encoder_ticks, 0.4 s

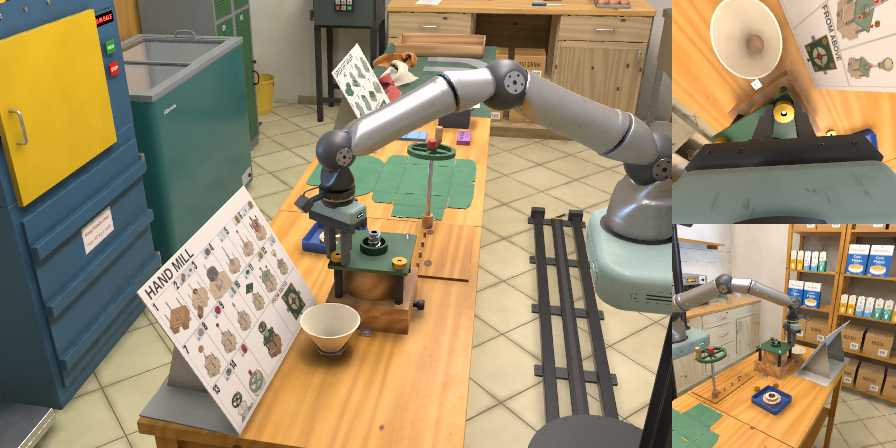R joints -15 57 25 55 -22 71 -26, 657 299 159, 0 0 -100, 89 -46 0, 27. Torso joints 576. Base. Camera 382 1473 851, 20 -87 -46, -98 -22 -2
1881,2701,2336,2674,1792,2861,1751,27,576,0,0,2048

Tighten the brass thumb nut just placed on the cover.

1827,2686,2215,2672,1898,2850,2297,0,576,0,0,2048
